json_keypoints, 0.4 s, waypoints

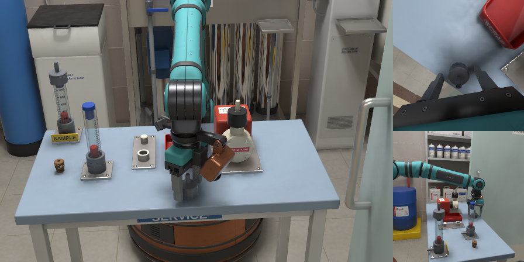R 831 -211 883, 0 0 -100, -70 71 0, 72. Camera 1802 -422 1610, -84 20 -50, 24 97 -2
{"arm": {"points": [831.7, -210.8, 1003.3, 863.4, -243.8, 883.2, 799.2, -178.3, 883.3]}}

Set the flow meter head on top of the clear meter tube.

{"arm": {"points": [830.9, -209.9, 1000.0, 850.7, -230.6, 880.2, 811.6, -190.8, 879.8]}}
